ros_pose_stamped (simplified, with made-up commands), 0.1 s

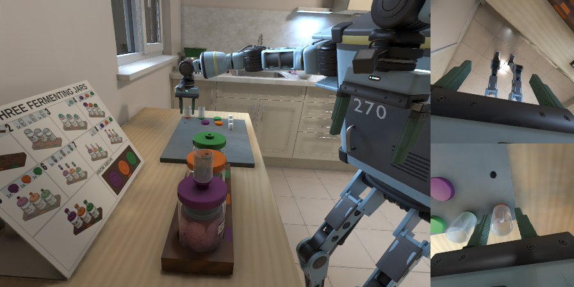R 415 -737 53, 1 0 -100, 92 -40 1, 46. L 336 107 244, 0 0 -100, 0 -100 0, 110. Base. Camera 725 355 396, -36 -84 -41, -93 37 5
right_pose: {position: {x: 0.4152, y: -0.7374, z: 0.0533}, orientation: {x: 0.835, y: 0.550, z: 0.003, w: 0.002}}
right_gripper: {position: 0.0462}
left_pose: {position: {x: 0.3361, y: 0.1066, z: 0.2443}, orientation: {x: 1.000, y: -0.002, z: 0.002, w: 0.001}}
left_gripper: {position: 0.1100}
base: {forward: 0.0000, left: 0.0000, turn_left: 0.000}

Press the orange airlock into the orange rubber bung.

right_pose: {position: {x: 0.4150, y: -0.7376, z: 0.0541}, orientation: {x: 0.836, y: 0.549, z: 0.004, w: 0.003}}
left_pose: {position: {x: 0.3361, y: 0.1067, z: 0.2442}, orientation: {x: 1.000, y: -0.002, z: 0.002, w: 0.001}}
